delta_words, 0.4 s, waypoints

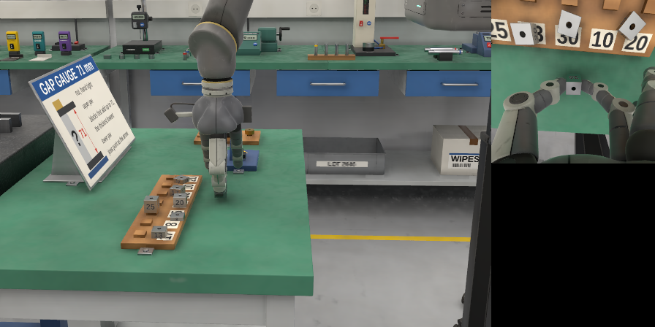R -54 410 1204, 1 100 -1, 3 1 100, 18, tips 0 -21 175, 30 112 168, 0 20 178, -30 115 165. Base. Camera 1298, 0 30 95, 100 1 0

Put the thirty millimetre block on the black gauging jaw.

R right 8 up 62 away 52 tipaway 0 close 15t500518493i500492505m500471487r500491506 B500500500
